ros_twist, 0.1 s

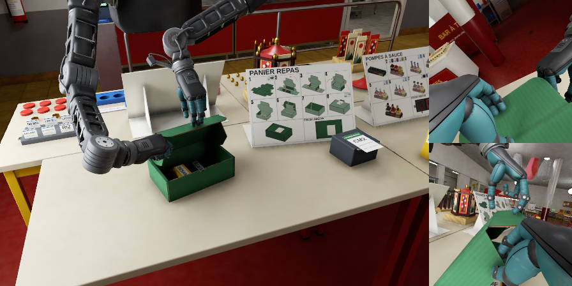R 500 -188 947, -44 40 -80, 8 91 41, 1, tips 17 38 124, 24 54 126, 7 54 125, -10 43 56. L 481 -80 1034, -3 0 -100, -100 -9 3, 44, tips 15 -17 125, 24 -76 125, 7 -76 125, -10 -40 66. Base. Camera 1310 -397 1474, -78 37 -51, 44 90 -3

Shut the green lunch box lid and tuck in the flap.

right_twist: {linear: {x: -0.003, y: -0.003, z: 0.004}, angular: {x: 0.00, y: 0.00, z: 0.00}}
right_gripper: {position: 0.012}
right_thumb: {thumb_x: -0.007, thumb_y: -0.037, thumb_z: 0.002}
right_index: {index_x: 0.012, index_y: 0.066, index_z: 0.002}
right_middle: {middle_x: 0.002, middle_y: 0.058, middle_z: 0.003}
right_ring: {ring_x: 0.000, ring_y: 0.000, ring_z: 0.000}
left_twist: {linear: {x: 0.000, y: 0.000, z: 0.000}, angular: {x: 0.00, y: 0.00, z: 0.00}}
left_gripper: {position: 0.044}
left_thumb: {thumb_x: 0.000, thumb_y: 0.000, thumb_z: 0.000}
left_index: {index_x: 0.000, index_y: 0.000, index_z: 0.000}
left_middle: {middle_x: 0.000, middle_y: 0.000, middle_z: 0.000}
left_ring: {ring_x: 0.000, ring_y: 0.000, ring_z: 0.000}
cmd_vel: {linear: {x: 0.000, y: 0.000}, angular: {z: 0.00}}
